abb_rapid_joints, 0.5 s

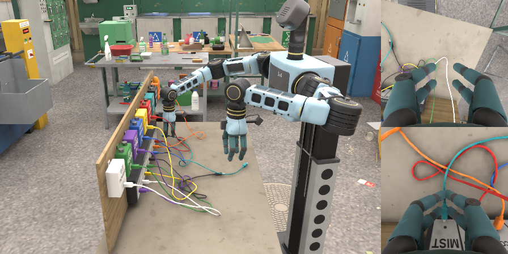R joints 74 46 -92 71 -97 74 128, 551 -305 909, 0 0 -100, 19 98 0, 0, tips 19 -2 129, 19 6 132, -19 11 130, -19 -11 130. L joints 110 80 -100 119 -83 96 130, 402 330 1115, 2 0 -100, 0 100 0, 30, tips 19 23 131, 19 -23 131, -19 -23 131, -19 24 131. Torso joints 785. Base. Camera 708 1304 1657, -15 -90 -40, -99 17 -1
T_ROB_R: MoveAbsJ [74.4,45.6,-91.8,71.3,-96.6,73.9,127.7], vmax, fine, tool0;
T_ROB_R: g_MoveTo 0.0;
T_ROB_R: Set_thumb [18.5,-2.5,129.4];
T_ROB_R: Set_index [18.6,5.7,131.9];
T_ROB_R: Set_middle [-18.6,10.7,130.3];
T_ROB_R: Set_ring [-18.6,-10.9,130.3];
T_ROB_L: MoveAbsJ [110.1,79.7,-99.7,119.3,-82.9,96.0,129.6], vmax, fine, tool0;
T_ROB_L: g_MoveTo 30.4;
T_ROB_L: Set_thumb [18.7,23.3,131.3];
T_ROB_L: Set_index [18.6,-23.3,131.1];
T_ROB_L: Set_middle [-18.6,-23.4,131.2];
T_ROB_L: Set_ring [-18.6,23.7,131.3];
Set_torso [785.1];
Set_base [0.0,0.0,0.0];

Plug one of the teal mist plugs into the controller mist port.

T_ROB_R: MoveAbsJ [74.3,45.2,-91.8,70.7,-96.7,73.8,127.4], vmax, fine, tool0;
T_ROB_R: Set_thumb [18.6,31.5,100.3];
T_ROB_R: Set_index [18.6,-42.6,76.8];
T_ROB_R: Set_middle [-18.6,-36.1,82.7];
T_ROB_R: Set_ring [-18.6,36.5,82.6];
T_ROB_L: MoveAbsJ [110.1,79.6,-99.7,119.2,-82.9,95.9,129.5], vmax, fine, tool0;
T_ROB_L: g_MoveTo 30.3;
T_ROB_L: Set_thumb [18.7,24.1,131.3];
T_ROB_L: Set_index [18.6,-23.2,131.2];
T_ROB_L: Set_middle [-18.6,-23.2,131.2];
T_ROB_L: Set_ring [-18.6,23.8,131.8];
Set_base [0.1,0.1,0.0];
